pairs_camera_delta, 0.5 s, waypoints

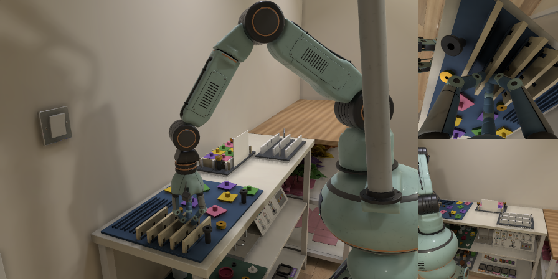R -56 229 993, 4 96 28, -88 -9 46, 2, tips 0 -13 146, 4 5 146, -6 5 144. Base. Camera 537, -4 -96 -28

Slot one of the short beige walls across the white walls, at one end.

position x=-1 y=-16 z=-5 grip=+35 thumb thumb_x=+0 thumb_y=+31 thumb_z=-21 index index_x=-31 index_y=-21 index_z=-33 middle middle_x=+31 middle_y=-19 middle_z=-29
